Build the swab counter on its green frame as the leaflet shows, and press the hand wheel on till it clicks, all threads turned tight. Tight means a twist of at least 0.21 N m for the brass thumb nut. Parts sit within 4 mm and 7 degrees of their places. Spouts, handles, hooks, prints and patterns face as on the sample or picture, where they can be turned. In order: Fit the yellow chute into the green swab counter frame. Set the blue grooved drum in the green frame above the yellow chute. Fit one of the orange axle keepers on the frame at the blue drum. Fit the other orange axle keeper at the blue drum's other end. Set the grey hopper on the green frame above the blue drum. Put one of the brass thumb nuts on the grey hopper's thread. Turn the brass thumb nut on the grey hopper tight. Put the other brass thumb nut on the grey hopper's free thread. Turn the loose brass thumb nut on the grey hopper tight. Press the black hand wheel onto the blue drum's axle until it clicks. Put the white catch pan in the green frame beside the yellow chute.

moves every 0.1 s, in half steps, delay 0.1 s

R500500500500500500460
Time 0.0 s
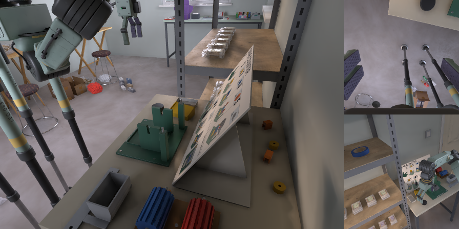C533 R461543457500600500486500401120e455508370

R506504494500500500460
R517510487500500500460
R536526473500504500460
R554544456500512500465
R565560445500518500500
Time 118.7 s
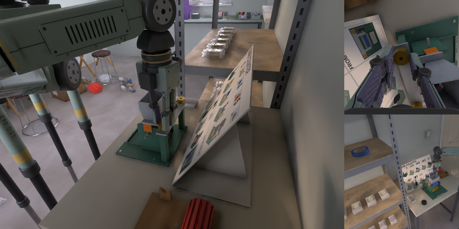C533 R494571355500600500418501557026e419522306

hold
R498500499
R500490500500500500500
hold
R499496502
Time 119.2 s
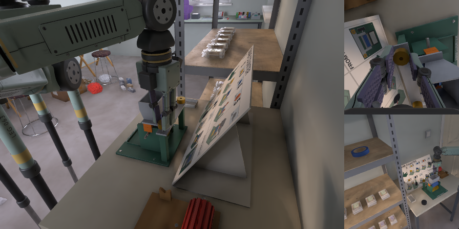C533 R494570355500600500418500557026e419522306

R498506499
R498510499
R500510500
R500510500
hold
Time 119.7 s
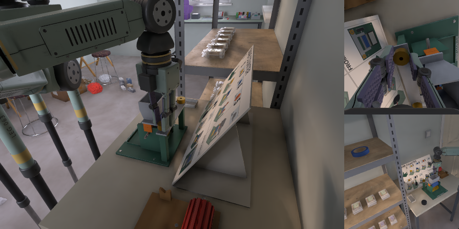C533 R494572355500600500418500557026e419522306

hold
hold
R500500500500500500512
hold
hold
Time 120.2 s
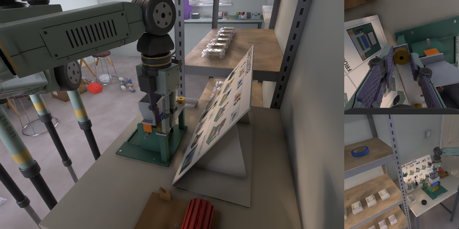C533 R494572355500600500418500557028e419523306

hold
hold
R500504500500502500500
R501506498499504502500
R503508499499506502500
R503508499500498500500
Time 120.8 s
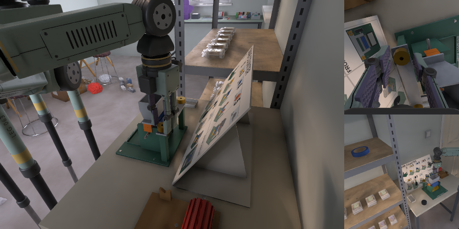C533 R494573355500600500419500558038e419523306

R500504500502458501500
R500502500502412501500
R500500500500388500500e509528493
R500500500500386500500e504506499
R500500500500386500500e498498499
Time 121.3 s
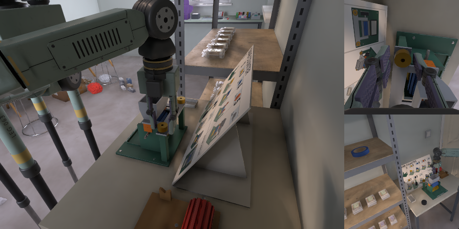C533 R494574355500600500401499511038e421528304

R500500500500384500500e501504498
R500500500500384500500e497492501
R500500500502384501500e500500500
R500500500502382501500e497496501
R500500500500392500479e501506498
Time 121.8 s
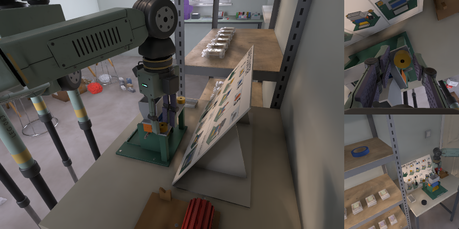C533 R494574355499600500440500420038e421528304

R500500500500432500500
R500500500500474500500
hold
hold
hold
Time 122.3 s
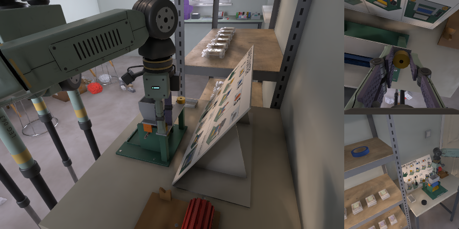C533 R494574355499600500488500401026e422529304

hold
hold
R499500502500548500500
R499500502500596500500e483454511
R499500502500618500500
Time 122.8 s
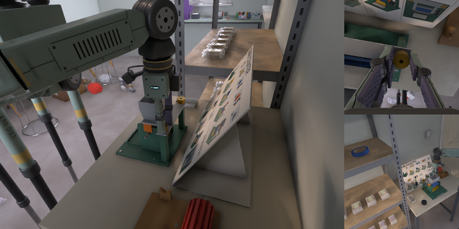C533 R494574355499600500476500403025e421528304

R501500503498618499500
R501500503498622499500e492472510
R501500503500620500500e499492504
R503500503500620500500e502498501
R503500503500620500500e503500499
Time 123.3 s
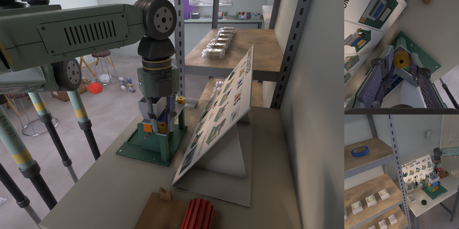C533 R494574354499600500403499475025e418518307

R503500503500620500500e499494502
R505500504501620498500e503504499
R506500502501622498500e501498503
R506500502501622498500e502500501
R506500502499622497500e506512496
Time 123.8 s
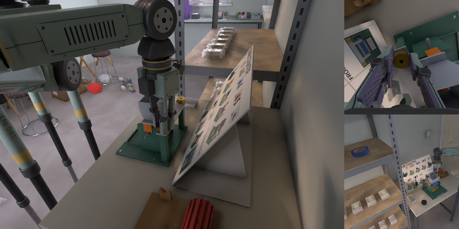C533 R493574355499600500432499573025e418518307

R506500500498622499500e503504497
R506500500498622499500e503502499
R506500500499622497500e499498502
R506500500499620497500e500502500
R504500499498622499500e503502499
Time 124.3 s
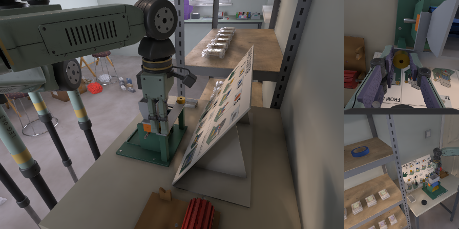C533 R493574355499600501533500595025e418519307

R505500498498622499500e501496503
R505500498496622499500e502500501
R505500498498620499500e501496503
R503500497498622499500e502498501
R503500497497622501500e498482506
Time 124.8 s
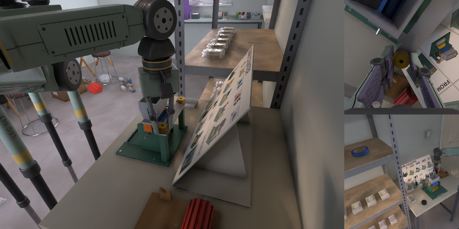C533 R494574355500600500597500526025e418519307

R503500499497614501510
R503500499498572499500
R501500498500528500500
hold
R500500500500492500500
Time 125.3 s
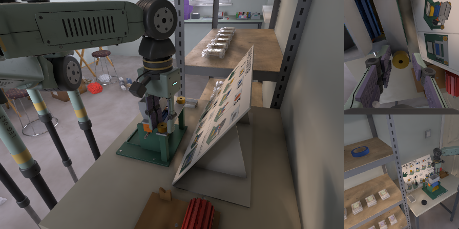C533 R494574355500600500582500443035e416513309

R500500500500450500500
R500500500500406500500e514550480
R500500500500382500500
R500500500500378500500
R500500500500380500500
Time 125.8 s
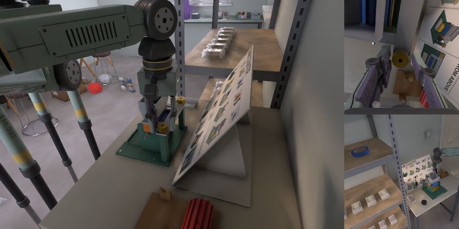C533 R494574355500600500600500496035e419521306

R500500500500380500500e511528493
R500502500500378500500e508518496
R500500500500378500500e502500501
R500500500502376501500e502500501
R500500500502376501500e499496502
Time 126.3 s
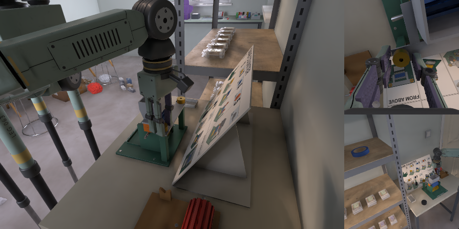C533 R494574355500600500549500587035e421528304

R500500500500378500500e503506499
R500500500500378500500e500498500
R499500502500380500500e500498500
R500500500500378500500e500500500
R500500500502378501500e497494501
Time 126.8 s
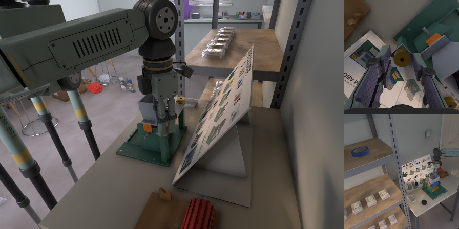C533 R494574355499600500444500583035e421528304

R500500500502376501500e501506498
R500500500500378500500e498500499
R500500500500376500500e501506498
R500500500500376500500e497494501
R500500500502378501500e501506498
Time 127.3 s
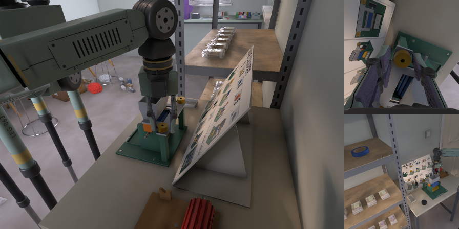C533 R494574355499600500401499487035e421528304

R500500500502380501500e500498500
R502500501502380501500e501502498
R500500500500376500500e498498499
R500500500501376498500e505516498
R500500500500376500500
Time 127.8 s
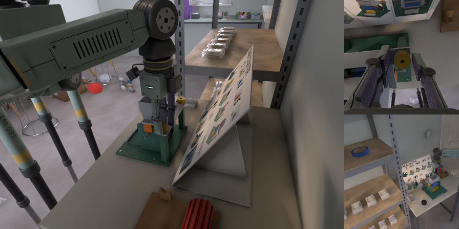C533 R494574355499600500467500406035e421529304

R500500500500386500483
R500502500500426500500
hold
R500500500
hold
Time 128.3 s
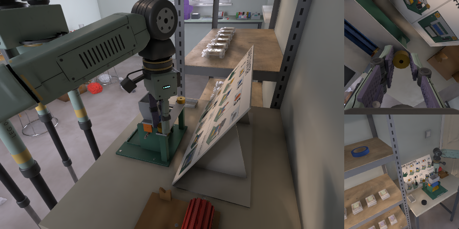C533 R494574355500600500543500410026e424536303

R500498500500500500500
hold
R500498500500500500490
hold
hold
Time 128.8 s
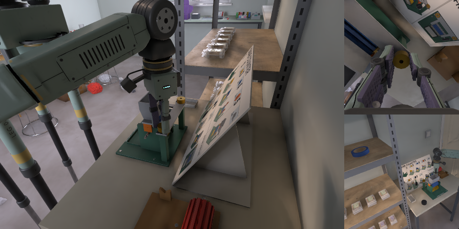C533 R494574355499600500543500410025e424536303

hold
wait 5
R500496500500550500500
R500496500500598500500e481456506
R500496500500620500500
R500496500498618499500
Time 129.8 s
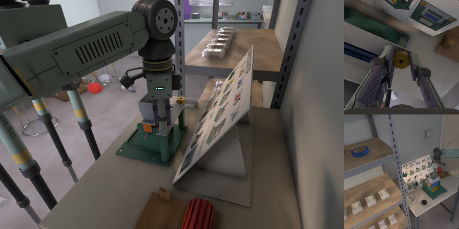C533 R494574355500600500499500400025e422532303

R500496500500622500500e481440517
R502496501500624500500
R501496503499622502500e494468511
R501496503499622502500e499480508
R503496503500622500500e503494503
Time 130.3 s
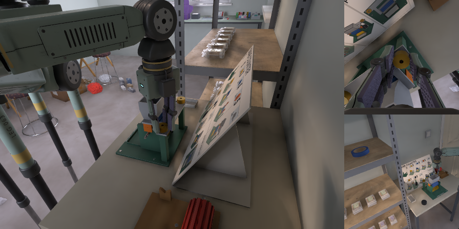C533 R494574354499600500410500455025e418520306

R503496503498622499500e502496501
R503496503498620499500e504500499
R504496501500624500500e504502499
R506496502501622498500e501496503
R506496502501620498500e502500501
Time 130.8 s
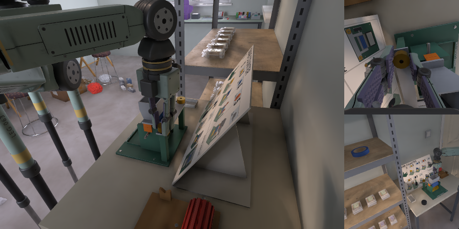C533 R493574355499600500420499560025e418519307

R506496502499620497500e501496503
R506496502498620499500e502498501
R506496500498622499500e506510496
R506496500499620497500e502500501
R506496500499622497500e500502500
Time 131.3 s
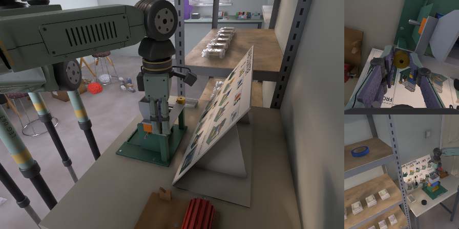C533 R493574355498600500506500600025e418519307

R504496499496622499500e499494502
R505496498496622499500e502498501
R505496498496622499500e502496501
R505496498498624499500e504498501
R503496497498624499500e504504499
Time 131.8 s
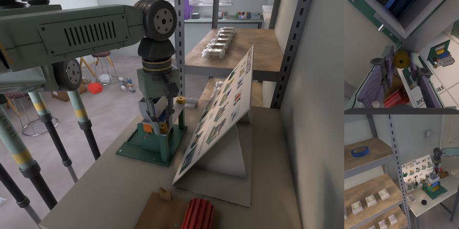C533 R494574355499600501595500530025e417518307

R503496497497622501500e500486506
R503496499497614501510
R503496499497574501500
hold
R501500498500504500500
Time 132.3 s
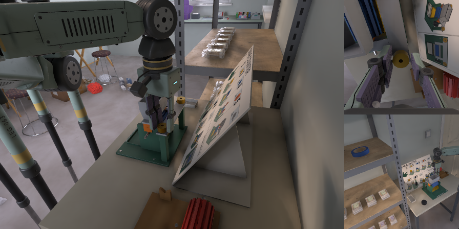C533 R494574355500600500584500446035e416513309

R498500499500492500500
R498500499500450500500
R500500500500406500500e516550480
R500500500500382500500
R500500500500376500500
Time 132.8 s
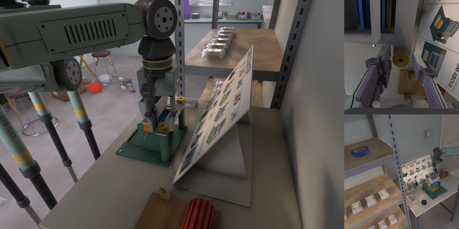C533 R494574355500600500599500487035e418518307

R500502500500378500500
R502500501502378501500e512530491
R500500500500378500500e507510498
R500500500500378500500e500496500
R500500500500378500500e503506499
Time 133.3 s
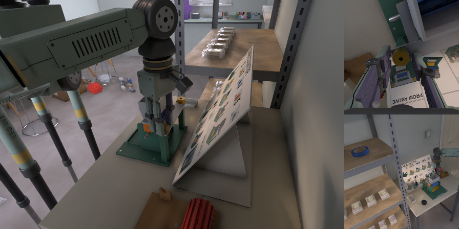C533 R494574355500600500555500583035e421528304

R500500500500378500500e500502500
R500500500502378501500e498500499
R500500500502378501500e498498499
R500500500500380500500e497492501
R500500500500376500500e501504498
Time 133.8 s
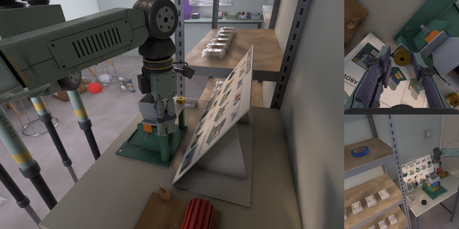C533 R494574355499600500450499587035e421528304

R500500500500378500500e498500499
R500500500502378501500e501506498
R500500500500378500500e497494501
R500500500500376500500e498498499
R500500500500376500500e499494502
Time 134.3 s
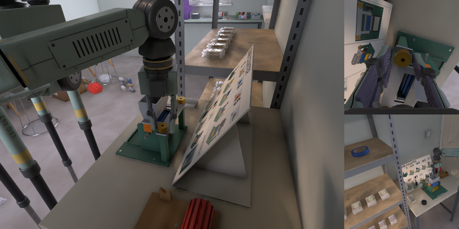C533 R494574355499600500400499507035e421528304

R500500500502378501500e501506498
R500500500502376501500e501506498
R500500500502376501500e496498499
R500500500500380500500e500500500
R500500500500378500500
